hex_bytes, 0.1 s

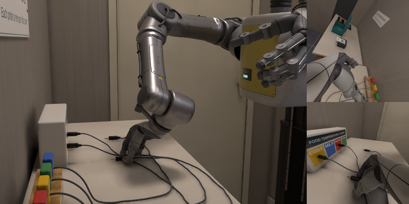R -85 338 920, -51 85 -13, -25 0 97, 5, tips 17 35 122, 19 65 123, 7 47 80, -11 44 71. L 166 21 592, -93 36 -4, -19 -38 91, 104, tips 9 10 133, 25 -112 135, 7 -113 135, -11 -113 131. Camera 1206, 0 18 98, 100 0 0

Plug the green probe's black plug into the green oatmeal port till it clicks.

8007FF800800800800FFC8008008008027EF8008008008008008008008008007FF800800800000800800800800800800800800800800800800
